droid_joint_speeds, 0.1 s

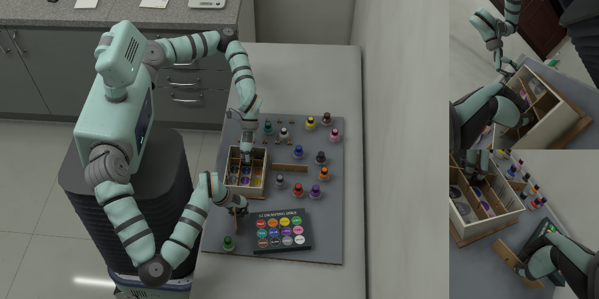R joints 42 56 -43 132 77 -106 90, 406 -170 48, -17 -4 -98, 96 22 -18, 6, tips 13 30 104, 18 48 106, 4 48 106. L joints 69 55 -72 112 104 -47 -14, 415 45 51, 0 -11 -99, -3 99 -11, 1, tips 13 -32 104, 18 -45 106, 3 -46 105. Torso joints 229. Base. Camera 623 -1014 1482, -16 60 -78, 99 15 -9

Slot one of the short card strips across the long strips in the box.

[-0.02, 0.00, 0.02, -0.05, -0.03, 0.06, -0.08, 1.00, 0.000, 0.011, 0.000, 0.000, 0.000, 0.000, 0.000, -0.015, -0.001, 0.07, 0.05, 0.02, 0.06, 0.06, -0.04, 0.07, 0.95, 0.002, 0.023, 0.002, 0.000, -0.015, 0.004, 0.000, -0.013, 0.002, 0.000, 0.000, 0.000, 0.00]
